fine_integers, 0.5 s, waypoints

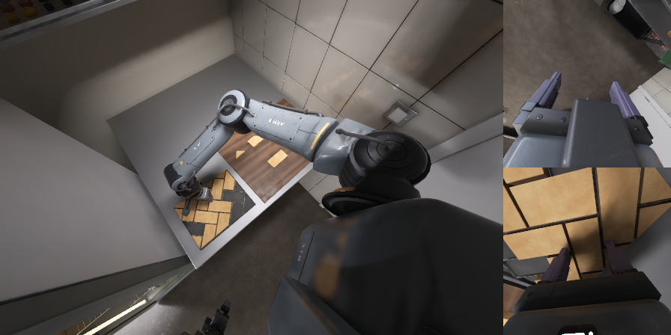R 472 -112 39, 0 0 -100, 94 35 0, 67. L 170 250 37, 0 0 -100, 0 -100 0, 94. Base. Head -64 67. Camera 185 -52 842, 17 -35 -92, -90 -43 0
47244,-11204,3860,-17931,-25772,-13,6671,16980,24981,3675,-31416,1,0,9400,0,0,0,-11210,11698

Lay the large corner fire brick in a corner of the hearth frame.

45954,-13544,6567,-19630,-24320,-165,6671,16963,24954,3671,-31416,8,-2,9400,0,-1,4,-11195,11697
